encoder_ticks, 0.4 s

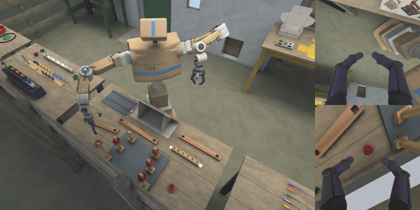R joints 106 66 -122 68 -65 12 84, 414 -582 1017, 19 1 -98, 97 18 18, 69, tips 0 -43 146, 0 43 146. L joints 144 36 -117 126 -73 37 -127, 307 260 1203, 2 4 -100, -53 -85 -5, 20, tips 0 19 146, 0 -18 147. Torso joints 619. Base. Camera 1208 -215 2200, -61 10 -79, 21 98 -4
3257,2799,662,2826,1305,2183,3000,69,0,-43,146,0,43,146,3690,2452,711,3476,1217,2467,600,20,0,19,146,0,-18,147,619,0,0,2048

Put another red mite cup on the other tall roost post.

3258,2799,662,2828,1304,2182,3002,70,0,-43,146,0,42,146,3689,2454,710,3475,1217,2466,596,21,0,19,146,0,-19,147,619,-30,-39,2083
